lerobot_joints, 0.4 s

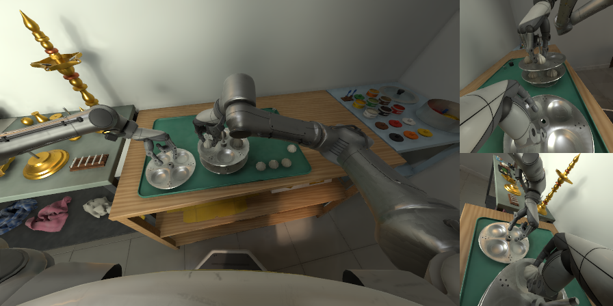R joints 63 28 -55 125 54 -82 38, 513 90 133, 0 0 -100, 50 87 0, 15, tips 15 28 133, 16 71 135, 7 48 69, -11 45 62. L joints 40 79 -46 122 112 -52 -10, 487 255 56, -34 -23 -91, -55 84 -1, 22, tips 14 -24 134, 16 -78 135, 7 -47 80, -11 -44 71. Torso joints 642. Camera 132 4 535, 63 1 -77, 2 -100 0
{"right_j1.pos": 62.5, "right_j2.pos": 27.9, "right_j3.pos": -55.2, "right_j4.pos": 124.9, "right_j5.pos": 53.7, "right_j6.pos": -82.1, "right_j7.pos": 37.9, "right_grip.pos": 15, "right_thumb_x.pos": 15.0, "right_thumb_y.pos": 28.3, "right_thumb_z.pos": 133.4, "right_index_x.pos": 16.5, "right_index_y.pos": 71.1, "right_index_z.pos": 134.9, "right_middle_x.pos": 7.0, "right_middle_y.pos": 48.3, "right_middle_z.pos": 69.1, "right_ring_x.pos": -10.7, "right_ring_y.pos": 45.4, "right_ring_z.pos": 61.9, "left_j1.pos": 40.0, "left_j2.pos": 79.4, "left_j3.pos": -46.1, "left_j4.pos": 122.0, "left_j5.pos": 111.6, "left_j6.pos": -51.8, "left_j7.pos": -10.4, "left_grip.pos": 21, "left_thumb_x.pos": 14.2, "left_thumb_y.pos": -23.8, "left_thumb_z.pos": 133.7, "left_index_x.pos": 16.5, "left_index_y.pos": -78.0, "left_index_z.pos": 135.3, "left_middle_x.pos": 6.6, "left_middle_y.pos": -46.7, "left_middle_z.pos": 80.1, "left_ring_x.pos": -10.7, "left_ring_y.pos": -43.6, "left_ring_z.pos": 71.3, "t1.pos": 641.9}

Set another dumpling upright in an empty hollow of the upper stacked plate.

{"right_j1.pos": 61.4, "right_j2.pos": 27.6, "right_j3.pos": -56.3, "right_j4.pos": 124.6, "right_j5.pos": 52.2, "right_j6.pos": -81.3, "right_j7.pos": 37.5, "right_grip.pos": 1, "right_thumb_x.pos": 15.0, "right_thumb_y.pos": 32.3, "right_thumb_z.pos": 132.4, "right_index_x.pos": 17.5, "right_index_y.pos": 67.1, "right_index_z.pos": 133.8, "right_middle_x.pos": 7.0, "right_middle_y.pos": 48.3, "right_middle_z.pos": 69.1, "right_ring_x.pos": -10.7, "right_ring_y.pos": 45.4, "right_ring_z.pos": 61.9, "left_j1.pos": 39.9, "left_j2.pos": 79.4, "left_j3.pos": -46.1, "left_j4.pos": 122.0, "left_j5.pos": 111.6, "left_j6.pos": -51.8, "left_j7.pos": -10.4, "left_grip.pos": 22, "left_thumb_x.pos": 14.5, "left_thumb_y.pos": -23.9, "left_thumb_z.pos": 133.7, "left_index_x.pos": 16.4, "left_index_y.pos": -77.5, "left_index_z.pos": 135.3, "left_middle_x.pos": 6.6, "left_middle_y.pos": -46.8, "left_middle_z.pos": 80.3, "left_ring_x.pos": -10.7, "left_ring_y.pos": -43.5, "left_ring_z.pos": 71.4, "t1.pos": 641.9}
